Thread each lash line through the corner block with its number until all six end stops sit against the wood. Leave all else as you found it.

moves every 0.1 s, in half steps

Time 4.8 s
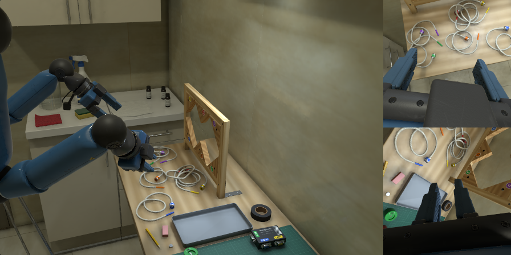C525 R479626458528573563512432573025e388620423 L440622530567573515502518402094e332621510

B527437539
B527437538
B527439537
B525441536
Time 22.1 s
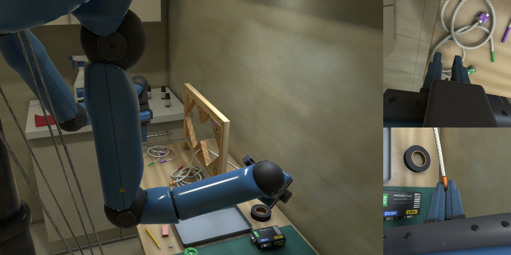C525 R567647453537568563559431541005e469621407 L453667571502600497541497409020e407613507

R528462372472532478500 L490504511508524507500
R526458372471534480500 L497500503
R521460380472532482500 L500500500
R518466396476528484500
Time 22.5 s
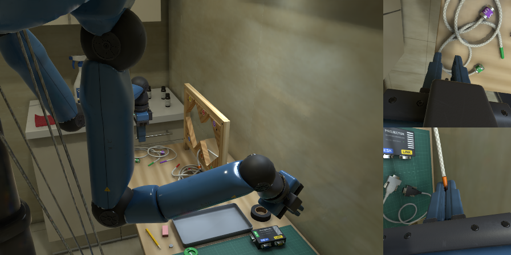C525 R572638426559572537559430541005e462621407 L452667572500600500535500406020e407613507

R515472418481522487500
R508480444486516491500
R505488466491510495500
R504494480
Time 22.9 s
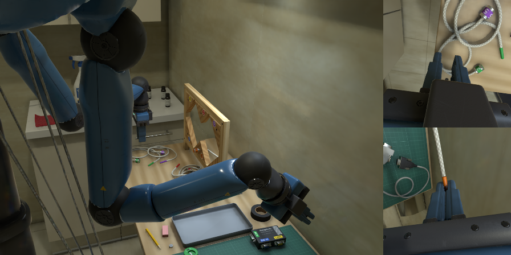C525 R574634415566571524559431541005e460621408 L452667572500600500535500406020e407613507

R503496491498502499500
hold
R500500500
hold
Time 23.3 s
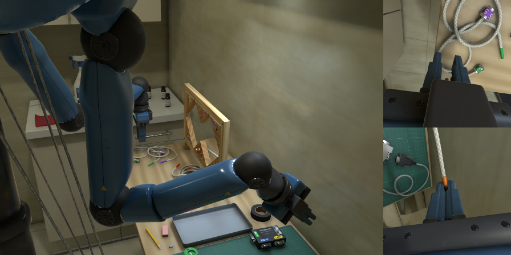C525 R574634414567571524559431541005e460621408 L452667572500600500535500406020e407613507

hold
hold
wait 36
R496508513499500502500 L492514504
R489518532500498506500 L483534507
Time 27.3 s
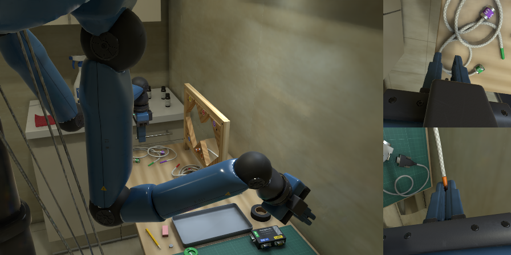C525 R573634416566571524560431541005e460621408 L452668573500600500535500406020e407613507

R480532559500498513500 L482552509
R474546584501496515500 L485560508
R468556601502496513500 L492544504
R463560606502496513500 L497522501502500501480
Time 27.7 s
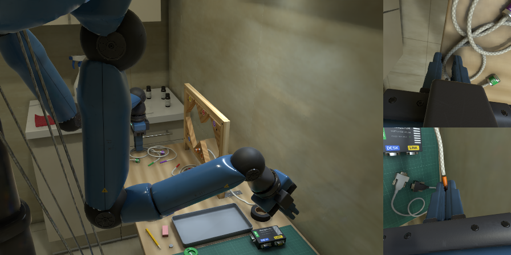C525 R568644433558577525565437543005e458620405 L448680574500600499535499406020e406613507

R460560607503496511500 L500508500
R460560607503496509500
R458560608502496507500
R458560606503496505500
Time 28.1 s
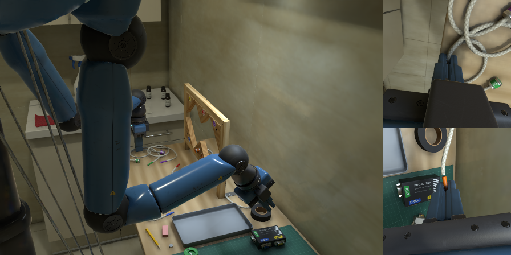C525 R559657456552581527568442544005e460620402 L449681574499600500535500406005e406613507

R463554597503496505500
R468546584503496503520
R479530556503496503500
R489516528
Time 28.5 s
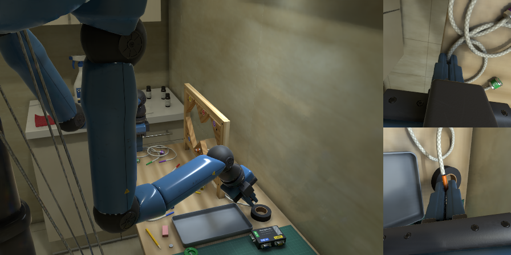C525 R552668474550582529569443545014e464621403 L449681574499600500535500406005e406613507

R496506511
hold
R500498500
hold
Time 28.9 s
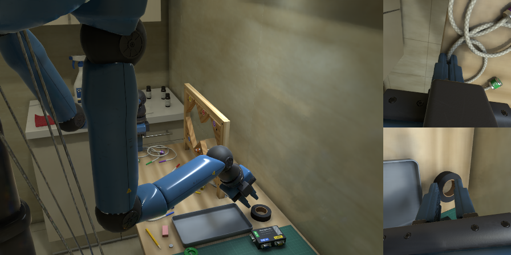C525 R552668475549582530569443545025e465621403 L449681574500600500535500406005e406613507

hold
hold
R495490496 L496498499500494500500
R489474494 L491496495500486500500
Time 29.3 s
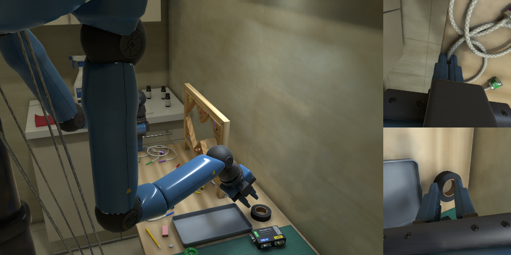C525 R551667475549582530569443545025e464621403 L448681574499600500537500407005e406613507

R477446488502498501500 L483494488500472500500
R466424487504492499500 L477492480500458500500
R466428508514466503500 L476486465501442498500
R472448535524440504500 L481482449500430500500
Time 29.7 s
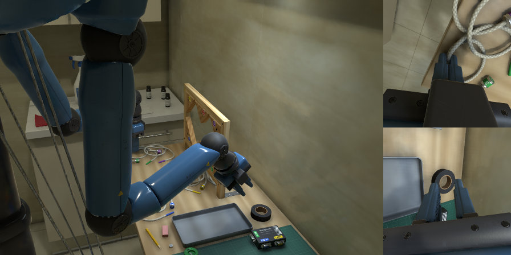C525 R545654474544581539564441550025e460620399 L444679569500600500564500423005e402616501

R485476552534430501500 L492482436500428500500
R498500563539428498500 L502484431500430500500
R503512566542430495500 L511490428498436499500
R501516566542432493500 L517496430498444499500
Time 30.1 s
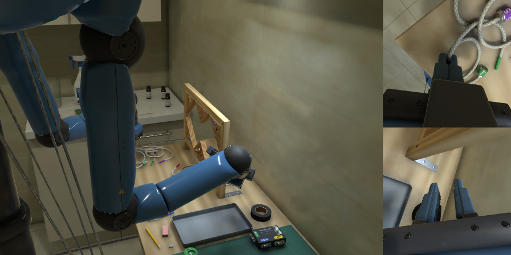C525 R543652487514564575533425558025e465621405 L444675555500600501594500465005e396619490

R497516565547432491500 L519498430498454499500
R492516561550434489500 L520500433498462499500
R483514551549442491500 L522502434500470500500
R475512544547450492500 L524504434500476500500
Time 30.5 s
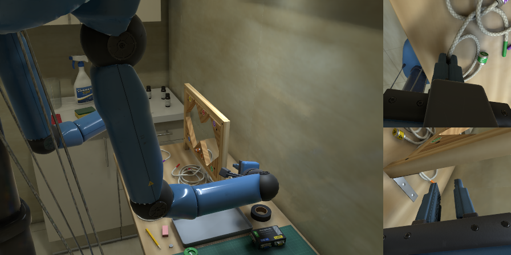C525 R541656500476534591504407536025e484619414 L449675540500600501600500495005e392621483

R475510532536462493500 L527506433498480499500
R479506518523476495500 L528508434498484499500
R485502506 L528510434498488499500
R494500500503498499500 L530512434501492498500
